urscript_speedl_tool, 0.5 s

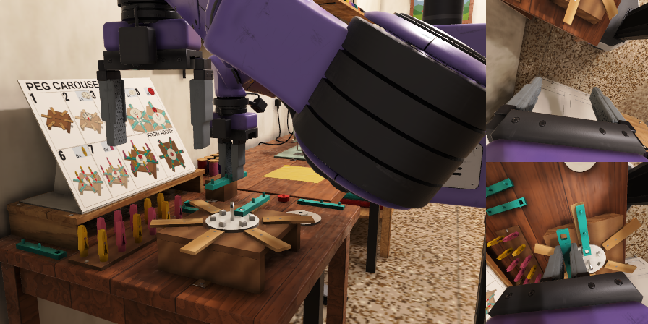R -23 199 834, 1 100 0, 86 0 -52, 17. L -97 69 472, 0 100 0, 97 0 -24, 94. Base. Camera 346, 0 21 98, 100 1 0

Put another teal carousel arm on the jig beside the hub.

speedl(in_tool([-0.189, 0.065, 0.015, 0.00, 0.01, -0.06]), a=5) # right
rq_move(255) # right
speedl(in_tool([0.000, 0.000, 0.000, 0.00, 0.00, 0.00]), a=5) # left
rq_move(0) # left
set_base([0.000, 0.000, 0.000])
